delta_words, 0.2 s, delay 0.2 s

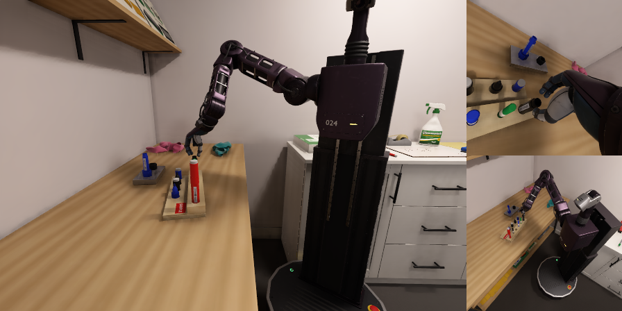R -153 227 841, 0 100 0, -83 0 56, 30, tips 13 19 104, 20 61 105, 6 61 105, -8 34 55, -18 32 50. Base. Camera 1146, 0 27 96, 100 0 0

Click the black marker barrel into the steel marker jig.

R left 1 down 31 tipaway 0 close 4t500501501i500498500m500499501r500500501l501500499 B500500500
